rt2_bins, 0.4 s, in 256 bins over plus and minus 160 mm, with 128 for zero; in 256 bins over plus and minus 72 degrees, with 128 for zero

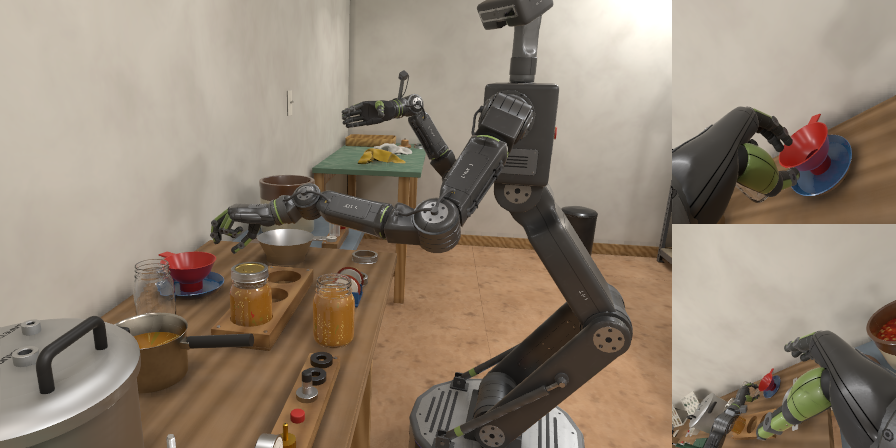R 474 -81 385, 0 99 -16, 100 0 -1, 96, tips 15 -12 123, 21 106 124, 4 106 125, -13 107 122, -28 104 102. L 622 471 120, 52 18 -83, -79 -28 -55, 30, tips 15 -24 125, 24 -70 125, 6 -69 125, -10 -40 66, -21 -39 60. Base. Camera -27 1471 500, 34 -90 -27, -93 -36 1

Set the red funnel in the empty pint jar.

0 128 128 128 128 128 128 0 128 128 128 128 128 128 128 128 128 128 128 128 128 128 128 133 130 120 128 128 128 175 128 128 128 128 128 128 128 128 128 128 128 128 128 128 128 128 128 128
